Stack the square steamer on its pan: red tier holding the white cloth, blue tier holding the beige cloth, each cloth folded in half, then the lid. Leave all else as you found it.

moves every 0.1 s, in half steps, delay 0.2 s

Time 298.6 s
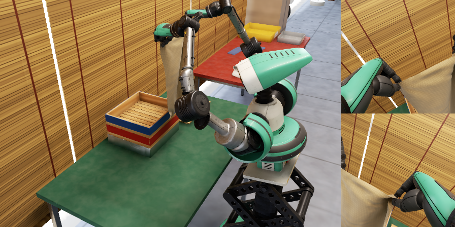C531 R512619644452588492417458538000t514536625i517548625m507545563r490543556l478542551e601651673 L489619605484588545574541447000t507456623i518454624m506455563r490457556l478458551e515641504

R483498510513492497500 L480496511491506510500
R483498510515492498500 L482496512491506510500
R482498512515492498500 L481494509493506510500
R480498511515490498500 L481494509493506510500
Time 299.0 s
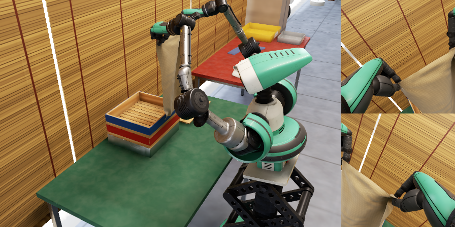C531 R508619647454589499414457528000t514536625i517548625m507545563r490543556l478542551e598651671 L484618607480589541569543441000t507456623i518454624m506455563r490457556l478458551e515641508

R480498511515490498500 L481496509491506510500e504494516
R482500512515492498500 L481498509491506510500e504494516
R482498512513492497500 L483496510493506510500e500496516
R482498512513492497500 L483494510493508510500e499496518
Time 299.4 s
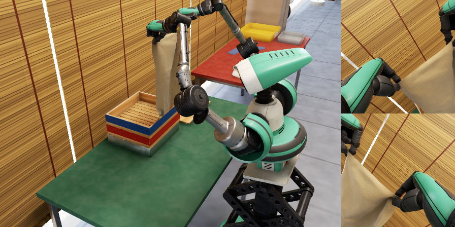C531 R503619650456590506412456516000t514536625i517548625m507545563r490543556l478542551e596650670 L479617609474590536562544435000t507455623i518454624m506455563r490457556l478458551e515640512

R481500509515492498500 L482496512491508510500e501496519
R481500509515492498500 L480498511492506508500
R482498512515492498500 L481496509493506509500
R482498512513492497500 L483496510493506510500
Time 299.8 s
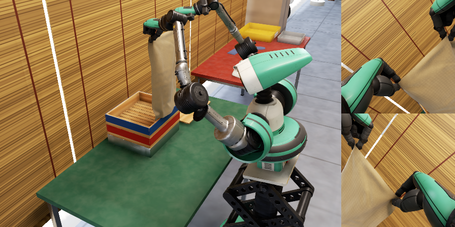C531 R499619653458590513410457505000t514536625i517548625m507545563r490543556l478542551e593649668 L475617612470590532555543429000t507455623i518454624m506455563r490457556l478458551e515639516

R485498508513492499500 L485496508493506509500
R488500507511494499500 L488496507494504507500
R490500506509494498500 L490496506494504507500
R493498504506496500500 L493498504
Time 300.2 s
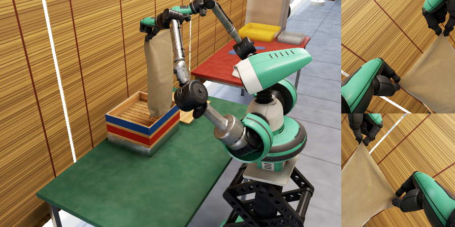C531 R496619655459589519409458497000t514536625i517548625m507545563r490543556l478542551e591649666 L471616613466590528550543425000t507455623i518454624m506455563r490457556l478458551e515639520

hold
L498498499499500502500
R500498500500500500500 L501498498
hold
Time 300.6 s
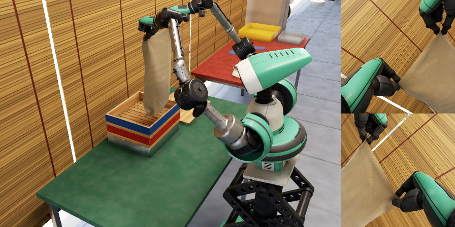C531 R495619656458589520409459495000t514536625i517548625m507545563r490543556l478542551e590649665 L470616614465589527548543424000t507455623i518454624m506455563r490457556l478458551e515639521

hold
R502500501
hold
hold
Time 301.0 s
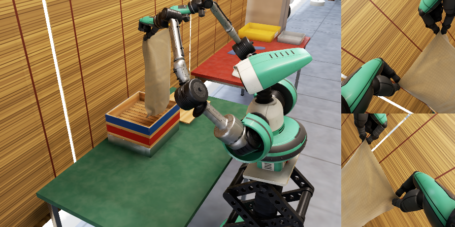C531 R495619656458589520409459494000t514536625i517548625m507545563r490543556l478542551e590649665 L471616613464589527548543424000t507455623i518454624m506455563r490457556l478458551e515639521

L502498499
hold
hold
hold
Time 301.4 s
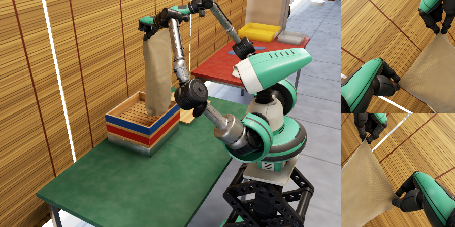C531 R495619656458589520409459495000t514536625i517548625m507545563r490543556l478542551e590649665 L471616613464589527548543424000t507455623i518454624m506455563r490457556l478458551e515639521

hold
hold
hold
hold
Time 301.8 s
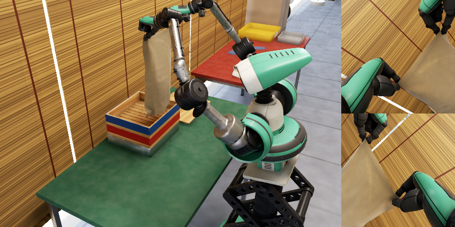C531 R495619656458589520409459495000t514536625i517548625m507545563r490543556l478542551e590649665 L471616613464589527548543424000t507455623i518454624m506455563r490457556l478458551e515639521

hold
R500512500 L498512499
R498526499 L498526499
R496538501 L496540501
R494546500e512522524 L494548500499500498500
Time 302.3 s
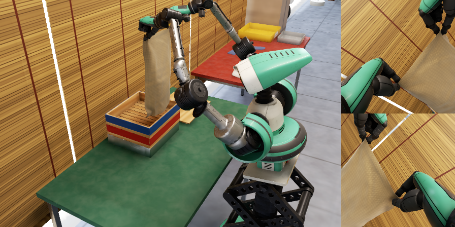C531 R495621656458589520409458495000t514536625i517548625m507545563r490543556l478542551e591651667 L471617613464589527548543424000t507455623i518454624m506455563r490457556l478458551e514640519

R496552501 L494554500
R496554501 L493554502
R491554504 L488556505e489518480
R483554508 L483554508
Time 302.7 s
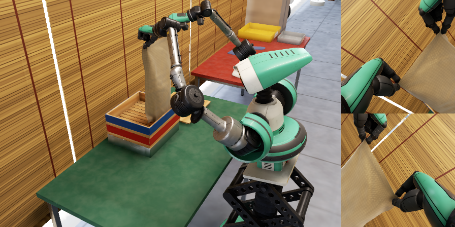C531 R494631656458589520409459495000t514536625i517548625m507545563r490543556l478542551e593656672 L469628614465590527549542423000t507455623i518454624m506455563r490457556l478458551e510645514

R475552514 L478552511
R469550516 L470550517
R464548519 L464548519
R463546523e493514502 L463546523
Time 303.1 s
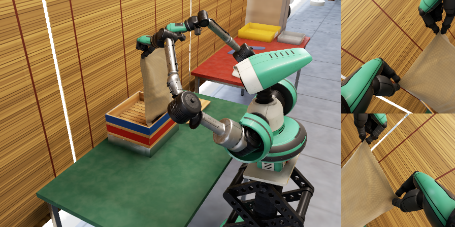C531 R489643658458589520409459495000t514536625i517548625m507545563r490543556l478542551e593663675 L465640616465590527549542423000t507455623i518454624m506455563r490457556l478458551e508649512

R461544522e491514502 L463546523e489514516
R462544525 L461546522
R463544523 L463542521
R461548522 L463548521500502500500
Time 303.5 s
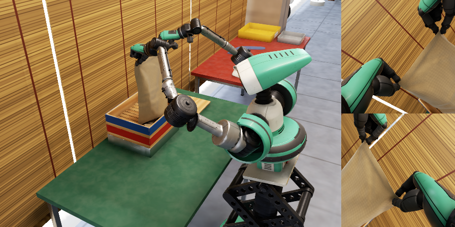C531 R481653663459589520409459495000t514536625i517548625m507545563r490543556l478542551e590667676 L456650621465590527549542423000t507455623i518454624m506455563r490457556l478458551e505653516

R461544522 L461544522
R461546522 L461546522
R461546522 L463546523
R461544522 L463544523
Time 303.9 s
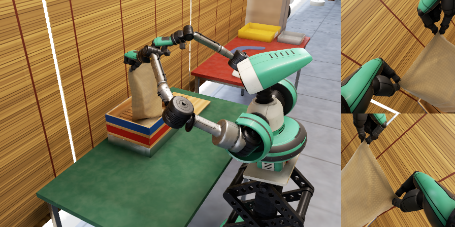C531 R471664668459589520409459494000t514536625i517548625m507545563r490543556l478542551e586671675 L447661626466590527549541423000t507455623i518454624m506455563r490457556l478458551e502658520

R463544523 L461544522
R463546523 L461544522e497516526
R461546522 L461544522
R461544522 L463544523
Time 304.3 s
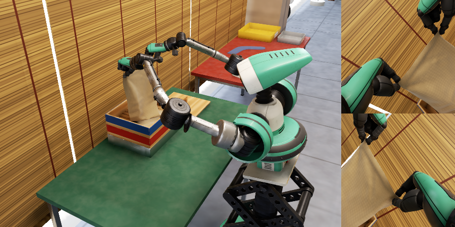C531 R464673673459589520409459494000t514536625i517548625m507545563r490543556l478542551e581676673 L439670631466590527549541423000t507455623i518454624m506455563r490457556l478458551e501662527

R461546522 L463546523
R463544523502500501500 L461542520
R466540519 L466538519
R470534517 L470534517
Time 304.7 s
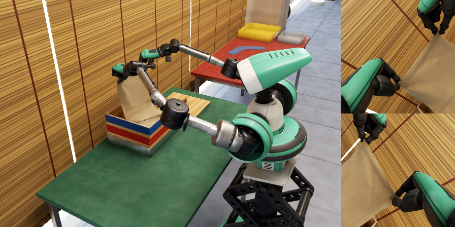C531 R455683678459589520409459494000t514536625i517548625m507545563r490543556l478542551e575679668 L431680636466590527549541423000t507455623i518454624m506455563r490457556l478458551e500668535

R478526513500500500500 L477526514
R483518510 L485518510
R492508506 L493508504
hold
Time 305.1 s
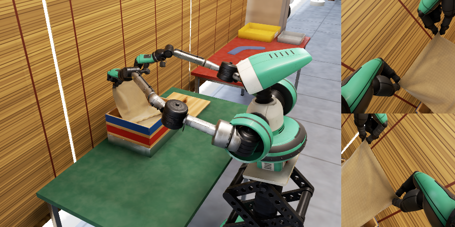C531 R449690681459589520409459494000t514536625i517548625m507545563r490543556l478542551e570681663 L425687639466590527549541423000t507455623i518454624m506455563r490457556l478458551e501672542

hold
R501498498
L500498500
hold
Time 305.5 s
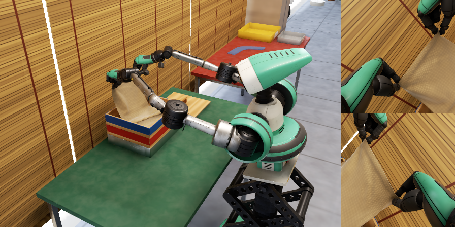C531 R448691682459589520409459494000t514536625i517548625m507545563r490543556l478542551e570681663 L424688640466590527549541423000t507455623i518454624m506455563r490457556l478458551e501672542

hold
R502496501 L500496500
R500486500501500502500 L500486500501500502500
R499474502500500506500 L498474501503500505500
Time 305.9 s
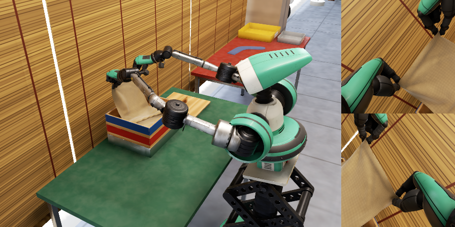C531 R448691682459589520409459494000t514536625i517548625m507545563r490543556l478542551e570681663 L424688640466590527549541423000t507455623i518454624m506455563r490457556l478458551e501672542

R499462504500498508500 L498462501507500506500
R498456506500498508500 L497454503507502506500
R497454503500498508500 L497450503507502506500
R497454503500498508500 L497454503507500504500
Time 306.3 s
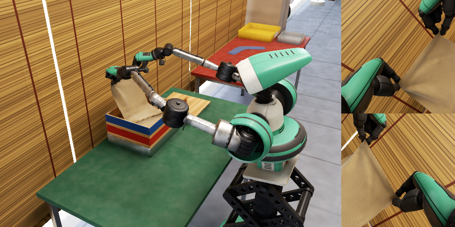C531 R448684683454587520411455493000t514536625i517548625m507545563r490543556l478542551e570679662 L423681640462588530547546424000t507455623i518454624m506455563r490457556l478458551e502671543

R497462503500500508500 L497460503507500504500
R498472501500500506500 L498470501505500505500
R499484502 L498484501
hold
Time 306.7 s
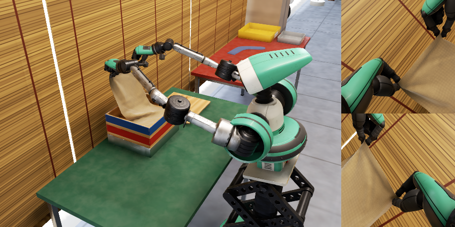C531 R447676683449584520414450493000t514536625i517548625m507545563r490543556l478542551e569676660 L422672641460585534545551426000t507455623i518454624m506455563r490457556l478458551e503669545

hold
hold
hold
hold
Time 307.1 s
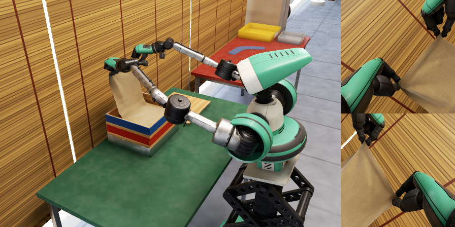C531 R447675684449584520414449493000t514536625i517548625m507545563r490543556l478542551e568676660 L422672641459585534545551427000t507455623i518454624m506455563r490457556l478458551e503668545

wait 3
R498512499501500498500 L500512500499500498500
R496528501e501502504 L499528502
R495540503501500496500e501508504 L497540503497500497500e496508501
R496544505500502494500 L495546505495500496500
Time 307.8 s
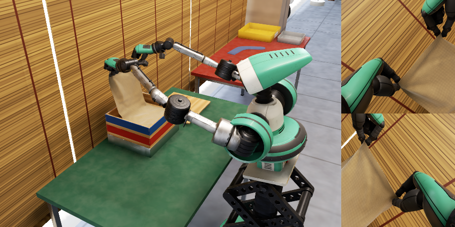C531 R446677683450584520414450492000t514536625i517548625m507545563r490543556l478542551e569676660 L422674641460585534545550426000t507455623i518454624m506455563r490457556l478458551e503670545

R496548501500502494500 L497544503495500496500
R498548501500500494500 L500550500495500495500
R507546496496502491500 L508548494494498492500
R518544488496504486500 L520546489491498489500
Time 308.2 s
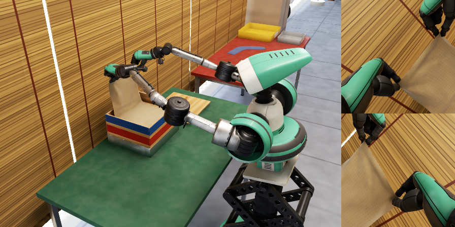C531 R445687684454586520412454493000t514536625i517548625m507545563r490543556l478542551e568680660 L421684642462587531546547425000t507455623i518454624m506455563r490457556l478458551e502673546

R530538483495504482500 L532540482487498486500
R539528478495504482500 L542534476486496484500
R542526474493504481500 L545528473486496484500e493486465
R542526474491504479500 L547528474488496484500e495482465
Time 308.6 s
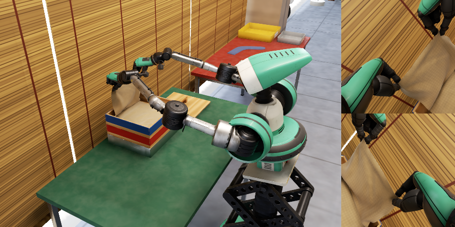C531 R451697681465592518406465498000t514536625i517548625m507545563r490543556l478542551e572682665 L427695638471593522552535422000t507455623i518454624m506455563r490457556l478458551e500673540

R542528476491504479500 L544528475486496482500
R540526476493504479500 L544528475486496482500
R539528478493504479500 L542530474486496482500
R537524477493504481500 L540528476488498484500
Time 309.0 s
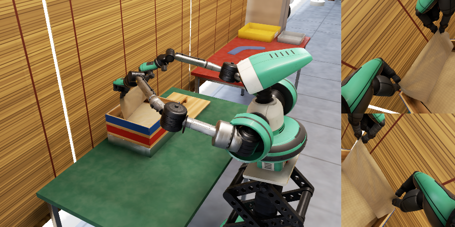C531 R461703675479597514402479502000t514536625i517548625m507545563r490543556l478542551e576683669 L438701633482598513558521421000t507455623i518454624m506455563r490457556l478458551e499671533

R530518481494504484500 L532520482491498487500
R522512487495502488500 L524514488492498492500
R512506493 L512506493
hold
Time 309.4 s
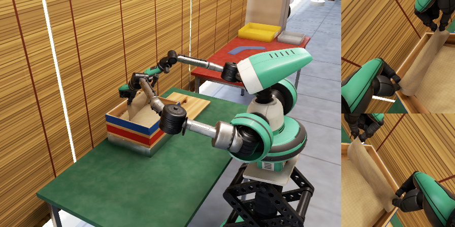C531 R468708671491599510401490506000t514536625i517548625m507545563r490543556l478542551e578684671 L445706628491599505561510421000t507455623i518454624m506455563r490457556l478458551e498671530

hold
L500500500
hold
hold
R502500499 L502500499
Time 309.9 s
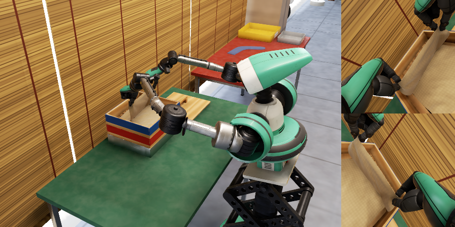C531 R468708671492599509401491506000t514536625i517548625m507545563r490543556l478542551e578684671 L445706628492600505561509421000t507455623i518454624m506455563r490457556l478458551e498671530

R507508496500502500500 L507508496501500498500
R512518493498502499500e515502513 L513520491
R520526489498502499500 L520530487501498498500
R525530486498502499500 L523534484e498500470
R525532484496502501500 L525536484502498499500
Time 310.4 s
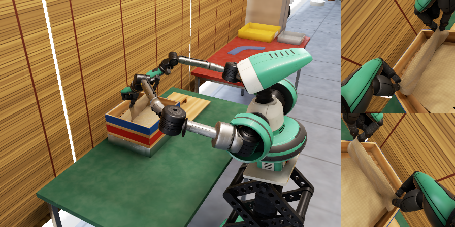C531 R470711670492599509401491507000t514536625i517548625m507545563r490543556l478542551e581685674 L447709627493600505561509421000t507455623i518454624m506455563r490457556l478458551e498672527

R525532484496504501500 L525536484503498497500
R527536487496504499500 L524542482501498496500
R525534486 L523536484501498496500
R525534486498502499500 L523538484
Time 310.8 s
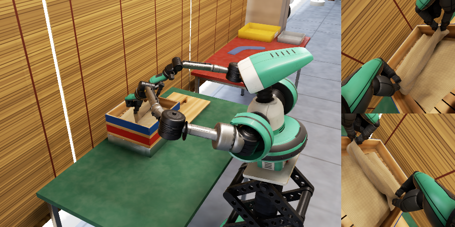C531 R476719666492599506401491510000t514536625i517548625m507545563r490543556l478542551e587688677 L453718623494600506563509423000t507455623i518454624m506455563r490457556l478458551e497673520

R525534484496504499500 L523536484501498498500
R525532484496504501500 L525536484501498498500
R525530486 L525534484501498498500
R520526489498502499500 L520530487501498498500e500502484
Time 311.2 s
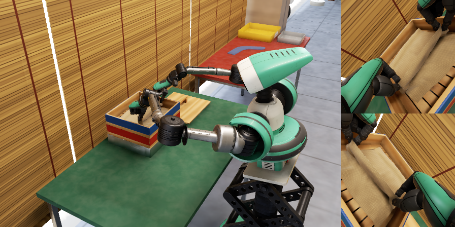C531 R482727663492600504401491513000t514536625i517548625m507545563r490543556l478542551e592692680 L458727620495600507564508424000t507455623i518454624m506455563r490457556l478458551e497676515

R515520492 L513522489501498498500
R509512496 L508512494
R502500499498500499500
hold
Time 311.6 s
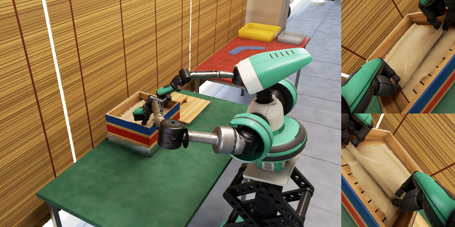C531 R485731661492600503401491514000t514536625i517548625m507545563r490543556l478542551e594694681 L461732618496600507565508425000t507455623i518454624m506455563r490457556l478458551e497677513

hold
hold
R502498501t502514496i501491496r500500501 L502498499t509492498i501508497
R504498499t502503498i500503500m500499504r500499503l501499503 Lt509504501i499495501m500501504r500501502l500501501
R505496497t501488500i498520502m500500507r500498508 L503496497502500501500t509520502i498478502m500501509r500501505l501502505
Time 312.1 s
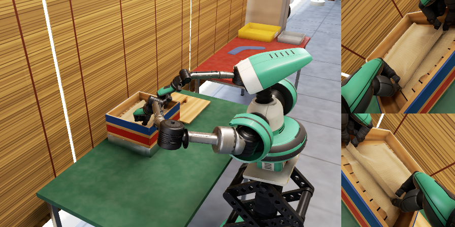C531 R485731661492600503401492514000t514536625i517548625m507545563r490543556l478542551e594694681 L462732618496600507565508425000t507455623i518454624m506455563r490457556l478458551e497677513

R505496497t502481499i498528501m500499510r500498505l501498507 L505496497t509527502i498474502m500499508r500502505l501502507
R505496497t501481499i498528500l500499504 L505496497t509527500i498468499m500500506l501501506
R505498497t500489499i499514498r500500502 L505498497t502514499i499483499m500501504r500500502l500501504
R503498497i500504499r500501503l500500502 L505498497t500504500i500493500r500500502l500500502
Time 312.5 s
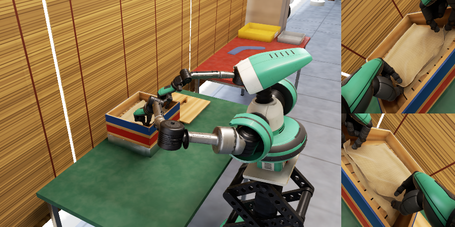C531 R486731660492600503401492514018t515523625i515569626m507544572r490540562l479540556e595694682 L462731617496600508565509425017t515476625i516434626m506455571r490459561l479460557e497677512

R505496497r500500502 L505494497r500500502
R507482496501500498500r500500502 L507480496498500499500t499499500i500501500r500500502
R509464496l500500501 L507464496497498497500r500500502
R509446496495506496500e498472499 L507446496498496493500
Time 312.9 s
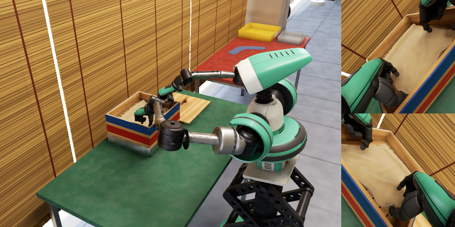C531 R487730660492600503401492514029t515516624i515577625m507543574r490541565l479539559e596693682 L463730617496600508565508425030t516484625i516422626m507457574r490459563l478461559e497676511

R511434499489510495500 L507434498501492490500
R508430500485516496500 L502428499503488488500r500501501
R506434502480520497500 L498430501504486487500
R504444501482516497500 L498444501504488487500
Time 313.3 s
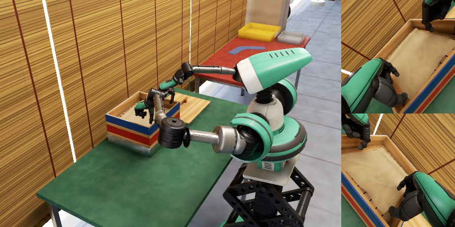C531 R489718659495600498402495519029t515516624i515577625m507543574r490541565l478539560e595688682 L465718616501600508569505428029t515484624i515422625m507457574r490459565l478461559e498671511

R503460503488512497500 L499462502503492490500e504484507
R501478502e498488499 L500480500e501486502
R500494500498502499500
hold
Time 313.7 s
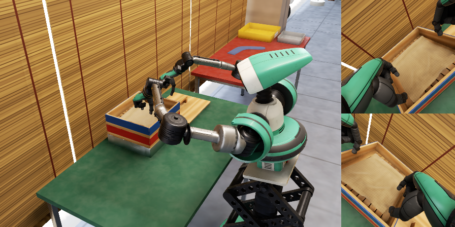C531 R490708659496599487405500531029t515516624i515577625m507543574r490541566l478539560e594685681 L465708616509599511574500433029t515484624i515422625m507457574r490460566l478461559e499668512

hold
hold
hold
R504500509t500498500i500502500 L496500499499504504500
R508500523502502501500 L494498498498512508500
